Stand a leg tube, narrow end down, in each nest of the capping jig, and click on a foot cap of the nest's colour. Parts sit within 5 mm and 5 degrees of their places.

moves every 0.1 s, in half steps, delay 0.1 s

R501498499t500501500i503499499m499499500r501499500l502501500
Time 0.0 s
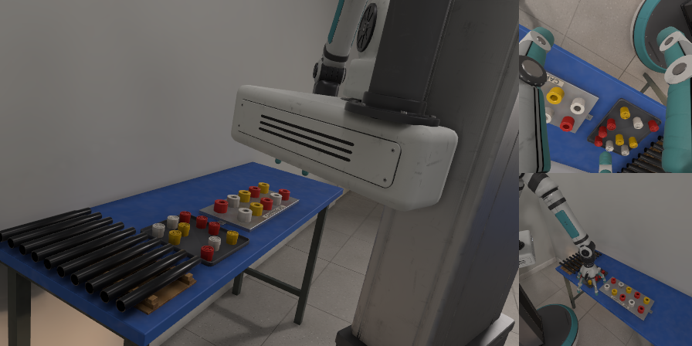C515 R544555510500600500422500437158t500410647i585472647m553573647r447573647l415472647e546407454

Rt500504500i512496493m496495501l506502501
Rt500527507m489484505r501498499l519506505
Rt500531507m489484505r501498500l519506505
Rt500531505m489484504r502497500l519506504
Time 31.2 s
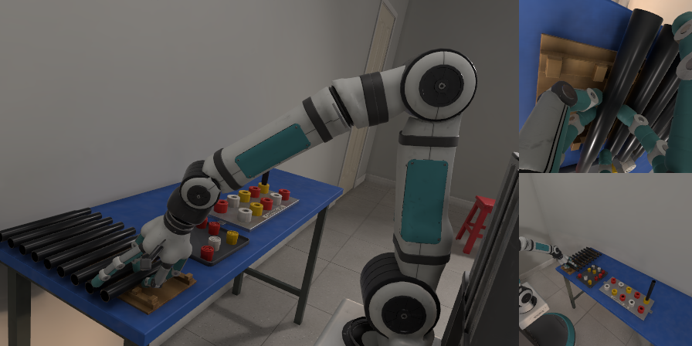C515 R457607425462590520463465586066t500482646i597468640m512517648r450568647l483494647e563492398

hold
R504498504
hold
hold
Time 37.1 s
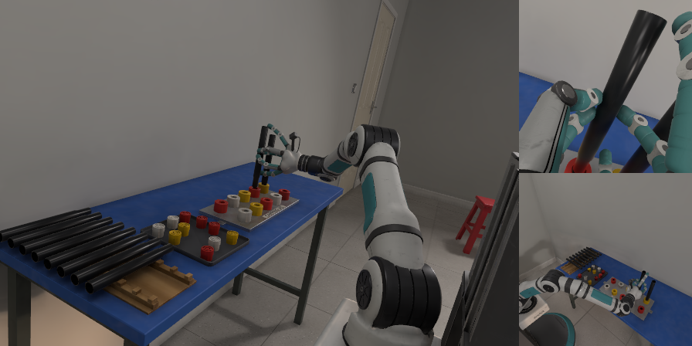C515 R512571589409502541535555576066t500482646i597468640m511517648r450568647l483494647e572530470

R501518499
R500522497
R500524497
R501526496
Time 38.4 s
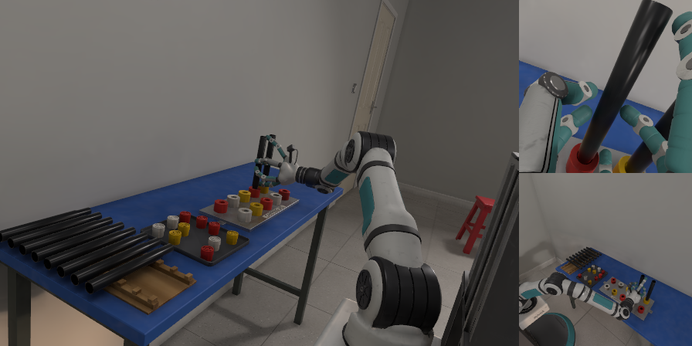C515 R513580590409502541535555576078t500470644i597468640m517521647r450568647l477490645e571534472

Rt500504503m499499500l499501501
Rm498499500
hold
hold
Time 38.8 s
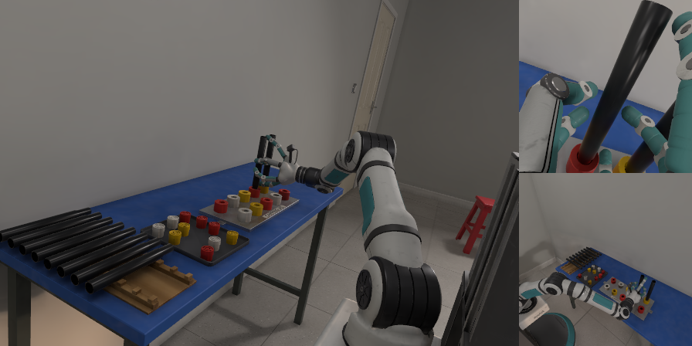C515 R512580589409502541535555576076t500473647i597468640m516521647r450568647l475491646e572534472

Rl500501500
hold
hold
hold
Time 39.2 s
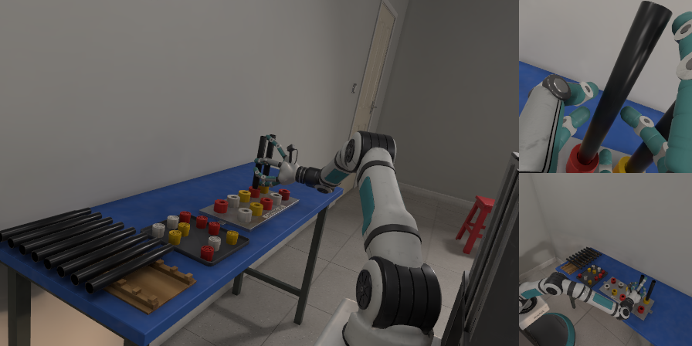C515 R512580589409502541535555576075t500473647i597468640m516521647r450568647l475492646e572534472

hold
hold
hold
R515494484
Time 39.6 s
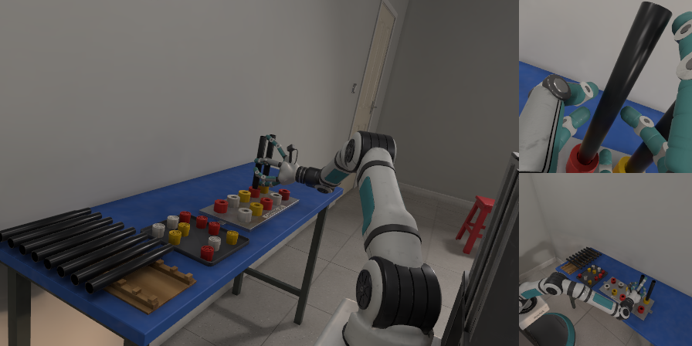C515 R512580589409502541535555576075t500473647i597468640m516521647r450568647l475492646e572534472

R528490466501498499500
R525488436505494491500
R512492412509490484500
R499494400512486478500
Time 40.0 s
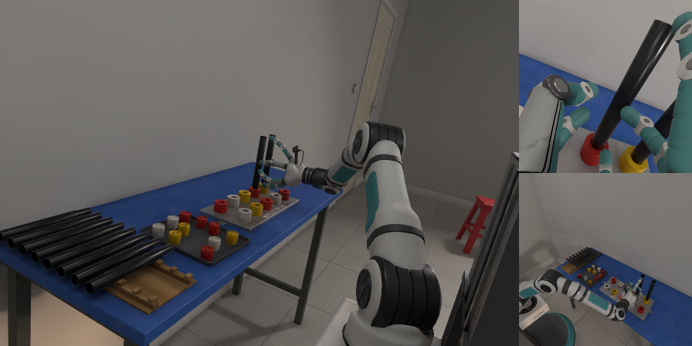C515 R517579577408506538535550579075t500473647i597468640m516521647r450568647l475492646e574524465

R486498399513486477500
R479500401514484475500
R474502401514484475500
R469502402513484477500
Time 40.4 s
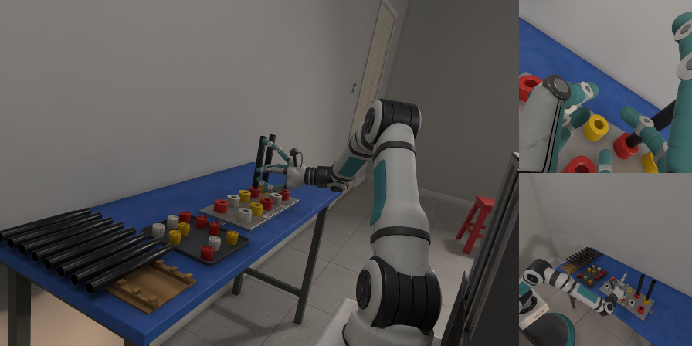C515 R513580555406519529535535587075t500473647i597468640m516521647r450568647l475492646e572511452

R468502404513484477500
R468502404514484475500
R465502404514484475500
R464502406513484477500
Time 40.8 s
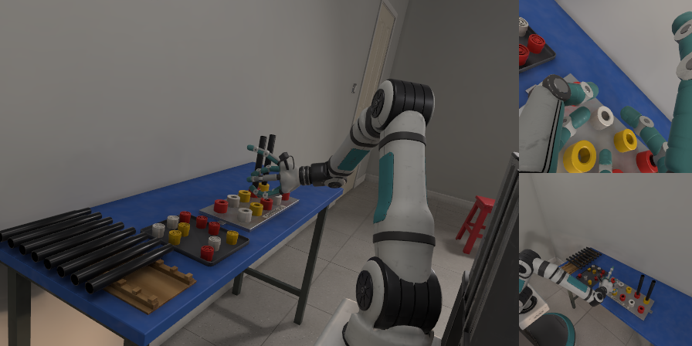C515 R506581534408533522529520594075t500473647i597468640m516521647r450568647l475492646e570501437

R463502407513486477500
R463504407513486477500
R460504407513484477500
R458504409513484477500
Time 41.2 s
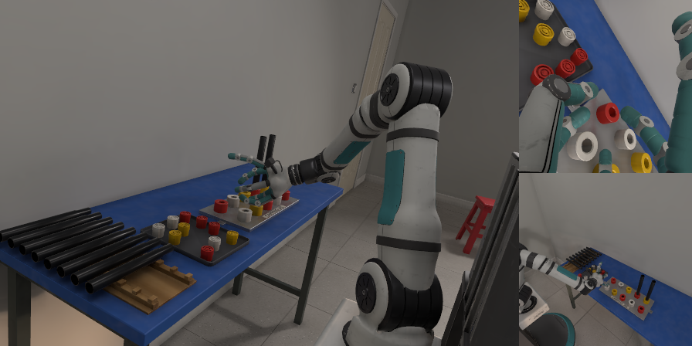C515 R497583513414547516521505598075t500473647i597468640m516521647r450568647l475492646e568495421

R460504410513486477500
R461506409513486477500
R458506409513486477500
R457506410513484477500
